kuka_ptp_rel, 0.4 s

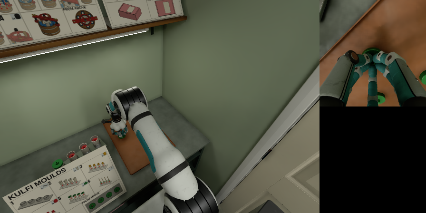R joints 1 63 73 0 43 94, 701 -14 30, 0 0 -100, -8 -100 0, 11, tips 0 -14 146, 12 -4 147, 8 11 146, -8 11 146, -13 -4 146. Torso joints 781. Base. Camera 12 139 912, 59 -42 -69, -57 -82 0

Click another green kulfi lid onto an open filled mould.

PTP_REL {A1 -0.35, A2 -3.29, A3 1.71, A4 0.00, A5 1.57, A6 0.35}
GRIP(0.0)
